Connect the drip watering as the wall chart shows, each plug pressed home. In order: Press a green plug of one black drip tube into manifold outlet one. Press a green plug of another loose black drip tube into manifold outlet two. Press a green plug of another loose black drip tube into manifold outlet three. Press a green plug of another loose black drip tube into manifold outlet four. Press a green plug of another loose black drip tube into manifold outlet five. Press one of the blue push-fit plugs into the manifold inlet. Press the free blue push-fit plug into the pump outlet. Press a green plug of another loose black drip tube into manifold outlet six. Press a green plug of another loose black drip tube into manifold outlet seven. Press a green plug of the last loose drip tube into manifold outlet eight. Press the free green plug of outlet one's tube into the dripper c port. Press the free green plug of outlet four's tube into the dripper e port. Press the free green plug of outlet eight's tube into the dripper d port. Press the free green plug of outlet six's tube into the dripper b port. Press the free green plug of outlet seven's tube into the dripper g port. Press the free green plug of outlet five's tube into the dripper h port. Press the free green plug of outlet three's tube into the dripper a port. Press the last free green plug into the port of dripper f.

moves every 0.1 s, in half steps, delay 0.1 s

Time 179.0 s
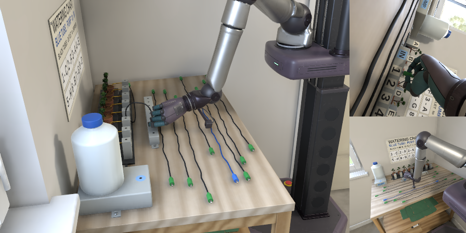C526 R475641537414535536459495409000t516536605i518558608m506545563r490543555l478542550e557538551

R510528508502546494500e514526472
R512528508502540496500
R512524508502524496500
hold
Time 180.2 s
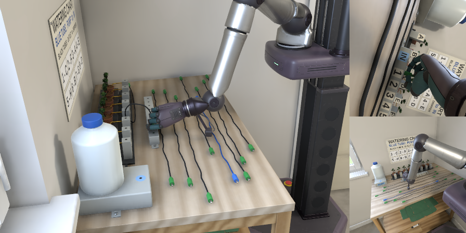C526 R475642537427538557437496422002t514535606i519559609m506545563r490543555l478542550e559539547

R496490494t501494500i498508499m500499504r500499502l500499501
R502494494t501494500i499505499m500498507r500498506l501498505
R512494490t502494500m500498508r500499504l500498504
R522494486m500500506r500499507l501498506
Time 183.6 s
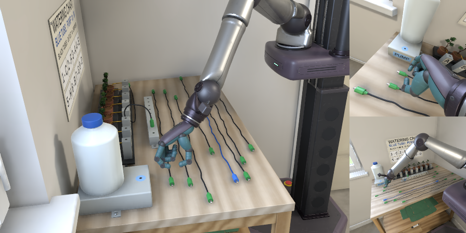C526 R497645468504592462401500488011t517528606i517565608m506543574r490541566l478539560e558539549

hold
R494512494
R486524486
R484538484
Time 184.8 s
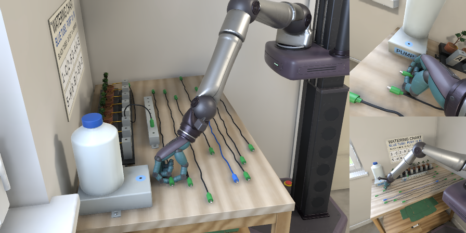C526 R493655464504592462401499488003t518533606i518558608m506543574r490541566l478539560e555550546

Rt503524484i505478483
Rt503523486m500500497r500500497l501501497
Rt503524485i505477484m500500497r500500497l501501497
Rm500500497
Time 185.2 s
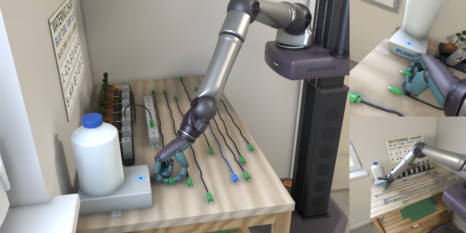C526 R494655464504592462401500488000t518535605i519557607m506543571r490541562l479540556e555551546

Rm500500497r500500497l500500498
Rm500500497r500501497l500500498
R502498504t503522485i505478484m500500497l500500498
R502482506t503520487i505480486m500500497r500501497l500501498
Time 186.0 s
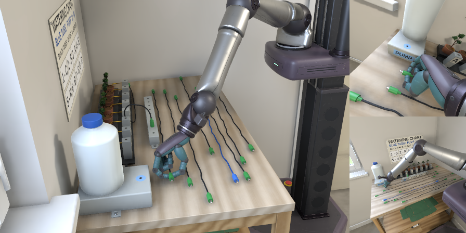C526 R493648468504593464401499485000t518535606i518557608m507544563r490542556l478541551e555542551

R495436576536470538500t502516491e556422493
R499452572543470550500t502515491i504484490e578440467
R499460568543470556500e572454469
R497464570539468558500e544462492
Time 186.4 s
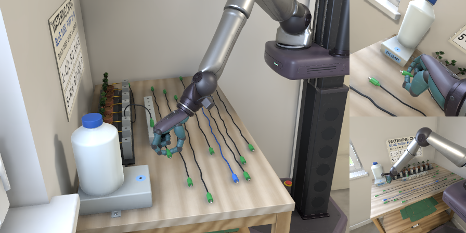C526 R491638481486598485408482466001t518535605i518557608m507545563r490543556l478542551e566529548

R495466574537462554500
R495468578537456552500t501515492
R495472578535450550500
R495476580532446548500
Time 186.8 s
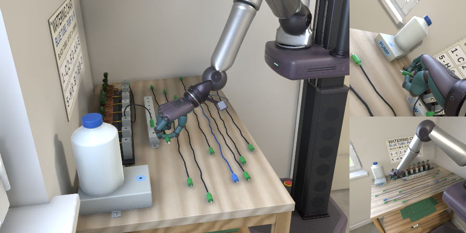C526 R489632495457590500428465440001t518535606i518557608m507545563r490543556l478542551e567523553

R493478582528444546500
R491482588522440544500
R489484592518438542500
R489488594514434536500
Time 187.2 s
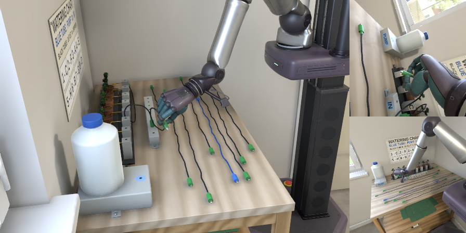C526 R486628510434575495463462415001t518535606i518557608m507545563r490543556l478542551e559519565

R487492594510430534500
R483496594508428530500
R479502592508428526500
R477506586512428524500
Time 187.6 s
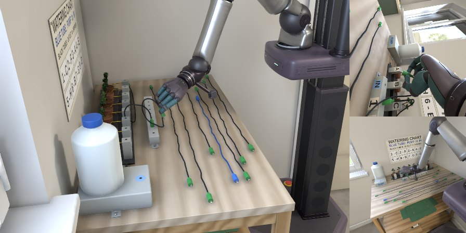C526 R484626524427561471509465407001t518535606i518557608m507545563r490543556l478542551e549522581

R475508580516428522500
R475512568526430520500
R473514556534434518500
R470516544534442518500
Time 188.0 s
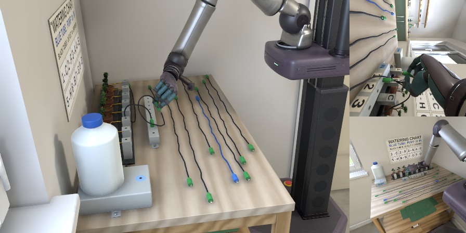C526 R480627537437557447551480417001t518535606i518557608m507545563r490543556l478542551e543527587

R472516538528450518500
R474514528516462514500
R478512520508472512500
R484510514502482508500
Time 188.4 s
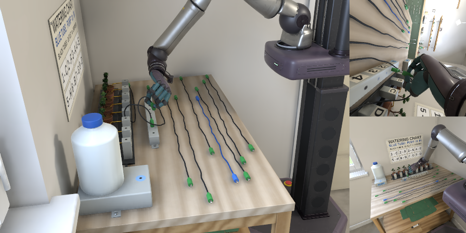C526 R475630542448560440574498433001t518535606i518557608m507545563r490543556l478542551e540534586

R490506508500488504500
R496502504498494502500
R500500502
hold
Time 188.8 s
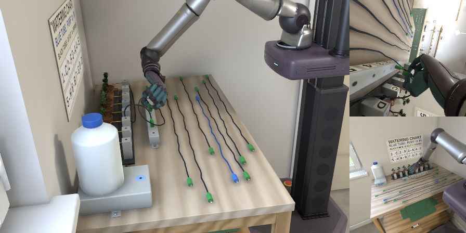C526 R474632543451559436579500439001t518535606i518557608m507545563r490543556l478542551e538537587

hold
hold
hold
hold
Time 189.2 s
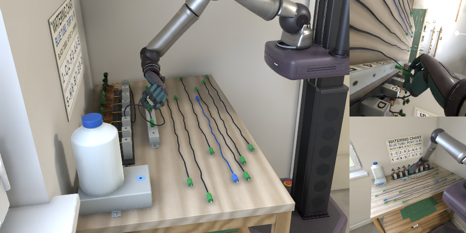C526 R474632543451559436579500439001t518535606i518557608m507545563r490543556l478542551e538537587

hold
R504504502490500508500
R506512500482500516500
R508520500474500522500
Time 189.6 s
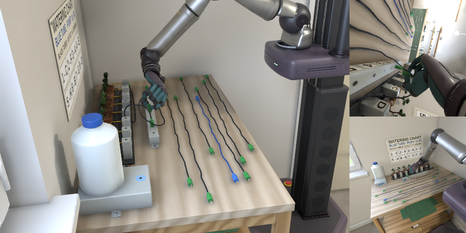C526 R474632543449556434579500439001t518535606i518557608m507545563r490543556l478542551e537538588

R506522500472500524500
R506526500474500520500
R504528502478500516500
R504522500
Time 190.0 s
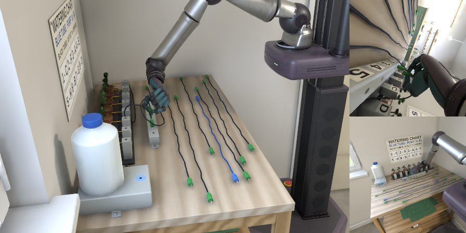C526 R474636543443538427579501439001t518535606i518557608m507545563r490543556l478542551e534544593

R502514500
R504508500
R504506502
R502508502
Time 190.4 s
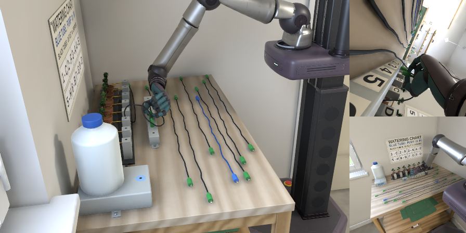C526 R474639542442533426579501439001t518535606i518557608m507545563r490543556l478542551e533546594

R502508502
R500510504
R498512506
hold
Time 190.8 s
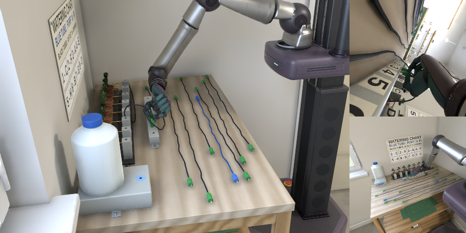C526 R475640542442533426579501439001t517535605i518557608m507545563r490543556l478542551e532548594

R498508506
hold
hold
hold
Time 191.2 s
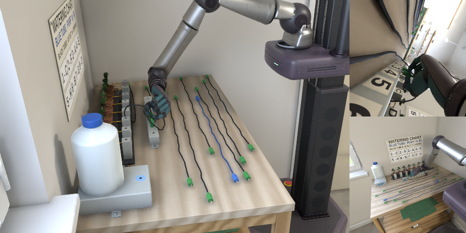C526 R474640543442533425579500439001t517535605i518557608m507545563r490543556l478542551e532548594

hold
R498514506502504500500t503517490i504482488
R494520510504510498500t504522485i505477483
R494526510506518496500t505523485i506477482
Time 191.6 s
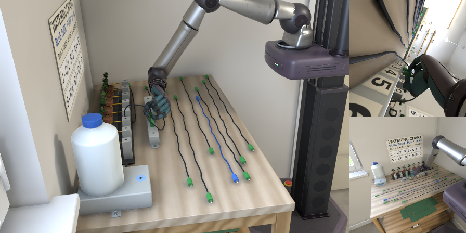C526 R474641543441533426578500438001t517535605i518557608m507545563r490543556l478542551e532548594

R494530512508528496500t504523485i506476482
R496528512506540498500
R498526514504548498500
R498526514504538500500
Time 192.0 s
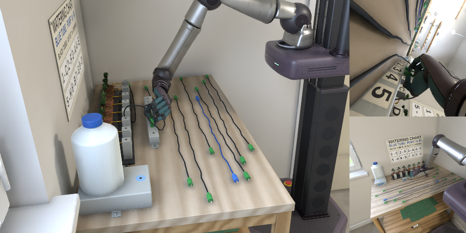C526 R474642543430536438566500425000t516537604i518559608m507545563r490543556l478542551e534544593

hold
hold
hold
hold
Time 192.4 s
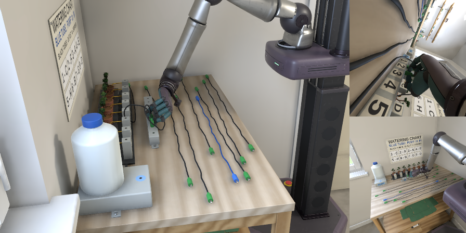C526 R473643543423536447557500418000t514537604i518559607m507545563r490543556l478542551e534542593

R504504502t503511494i503485493
R510490492t500499500i500499500
R510488490t500498500i500502500
Rt500497500i500504500
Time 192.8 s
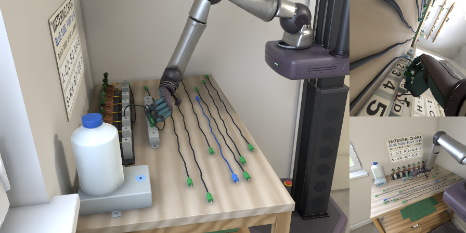C526 R474642543423538449556501417002t515535606i518559608m507545563r490543556l478542551e535540593

R508492496t500494500i499506500m500499503r500499502l500499501
R510494500t501494500m500499507r500497503l501497503
R518494508t502494500m500499508r500498506l501498505
R524494516m500499507r500499504
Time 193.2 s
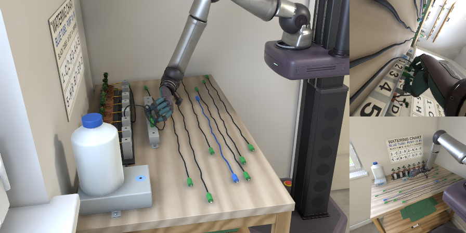C526 R475641542423537448556501417011t515528606i517565608m507544567r490540558l478540553e536539592

R530486522t502498501m500500505r500500503l500500502
R530482524t501502501r500500502l500500502
R522482518r500500502
Rr500500502l500500502
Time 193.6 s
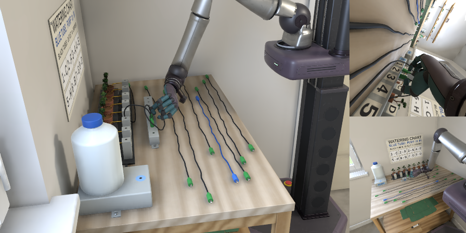C526 R480639546423537448556502417013t518527607i517566608m507543573r490540562l478539556e537535594

Rr500500502l500500502
Rm500500501r500500502
Rr500500502l501500502
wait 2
R502500500
